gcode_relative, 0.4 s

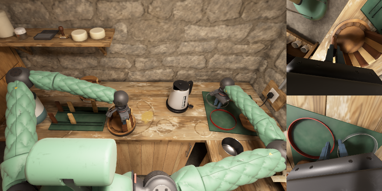R 681 -774 983, 0 0 -100, 95 31 0, 26. L 517 -85 1052, 0 0 -100, 94 34 0, 8. Base. Camera -91 -176 1873, 71 -4 -70, -5 -100 0

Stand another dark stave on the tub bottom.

T1 G91 G1 X-0.9 Y-1.3 Z-0.4
T2 G91 G1 X0.9 Y-1.0 Z-10.5 A0.0 B0.0 C0.0 S0.3
M100 (base) 0.0 -0.1 0.0
